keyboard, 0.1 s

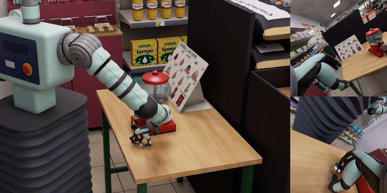R -21 1031 1685, 0 100 0, -93 0 36, 25, tips 13 14 90, 13 65 91, 5 36 63. L -479 665 2091, 34 93 -10, -83 25 -50, 44, tips 12 -11 105, 18 -67 105, 3 -68 105. Base. Camera 1037, 0 42 91, 100 0 0

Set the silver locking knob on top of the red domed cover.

L> x1
